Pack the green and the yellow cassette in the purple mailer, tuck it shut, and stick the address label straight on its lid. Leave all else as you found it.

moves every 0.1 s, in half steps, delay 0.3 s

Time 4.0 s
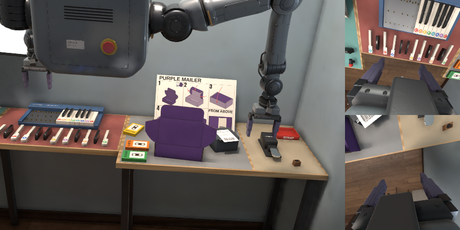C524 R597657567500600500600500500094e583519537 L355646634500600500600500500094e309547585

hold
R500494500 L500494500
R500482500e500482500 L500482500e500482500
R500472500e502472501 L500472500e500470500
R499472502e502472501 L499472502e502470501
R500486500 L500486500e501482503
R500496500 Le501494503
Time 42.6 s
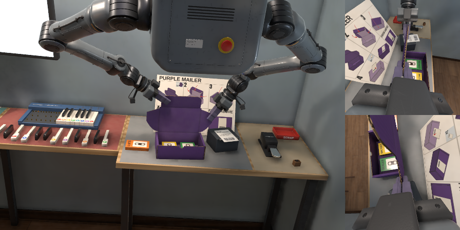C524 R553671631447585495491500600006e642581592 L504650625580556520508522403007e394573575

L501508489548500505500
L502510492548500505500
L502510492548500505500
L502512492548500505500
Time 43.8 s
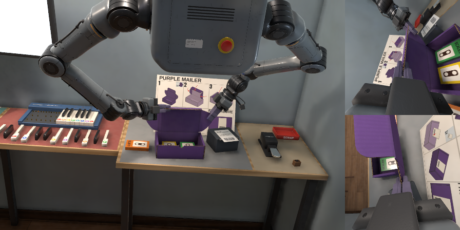C524 R553671631448585496491499600006e642581592 L504656620577512563502598480007e401594560

L504514502545500503500
L503512504540500504500
L503510504534500503500
L502508501519500502500
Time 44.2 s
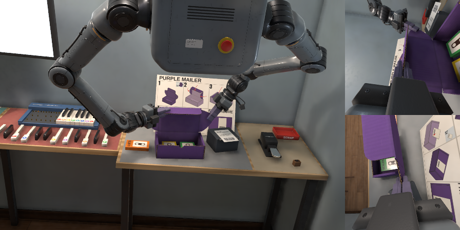C524 R553671631448585496491499600006e642581592 L504658620577493564499599512007e408602559

hold
L502502501500500500500
hold
hold
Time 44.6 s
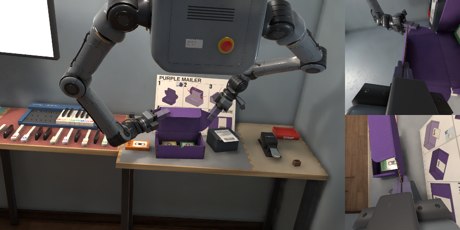C524 R553671631447585496491499600006e642581592 L505660620577479560497593536007e417608558

L501498498479500497524
L501492498460500496500e454464514
L501490498451500497500
L500488500447500495500
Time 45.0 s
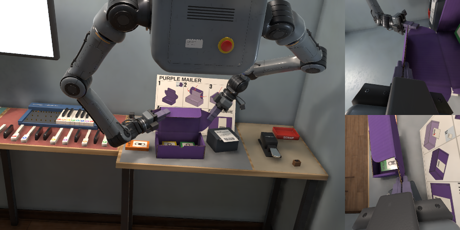C524 R553671631447585496491499600006e643581592 L505660620577480561497594535007e417609558

L500486500445500494500
L500486500444502496500
L498484499446502497500
L494484499447500495500
